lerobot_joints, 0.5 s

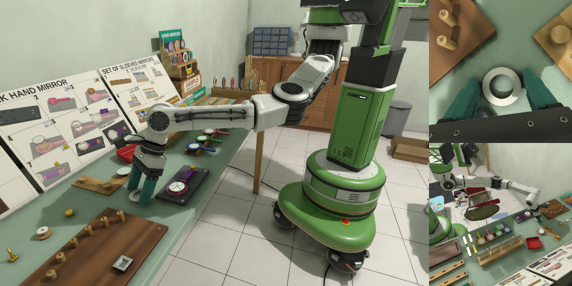R joints -27 77 80 57 -59 -68 146, 1047 -46 19, 45 2 -89, 4 -100 0, 68. Torso joints 304. Camera 1194 529 456, -52 -72 -46, -81 59 -1
{"j1.pos": -26.7, "j2.pos": 76.6, "j3.pos": 80.4, "j4.pos": 56.5, "j5.pos": -58.8, "j6.pos": -67.9, "j7.pos": 146.0, "grip.pos": 73, "t1.pos": 304.1}

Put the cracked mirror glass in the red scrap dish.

{"j1.pos": -27.9, "j2.pos": 79.8, "j3.pos": 81.0, "j4.pos": 60.4, "j5.pos": -59.5, "j6.pos": -72.5, "j7.pos": 138.3, "grip.pos": 59, "t1.pos": 305.5}
